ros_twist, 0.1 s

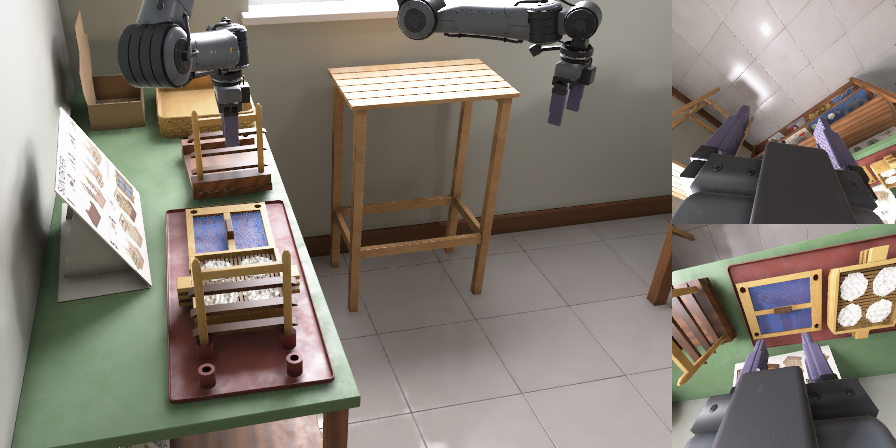R 0 -182 274, 0 0 -100, 78 -62 0, 50. L 545 338 309, 0 0 -100, 0 -100 0, 94. Base. Camera 1046 -1174 947, -51 67 -53, 79 61 2

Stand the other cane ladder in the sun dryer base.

right_twist: {linear: {x: 0.160, y: -0.146, z: -0.012}, angular: {x: 0.00, y: 0.00, z: 0.00}}
right_gripper: {position: 0.050}
left_twist: {linear: {x: 0.000, y: 0.000, z: 0.000}, angular: {x: 0.00, y: 0.00, z: 0.00}}
left_gripper: {position: 0.094}
cmd_vel: {linear: {x: 0.000, y: 0.000}, angular: {z: 0.00}}
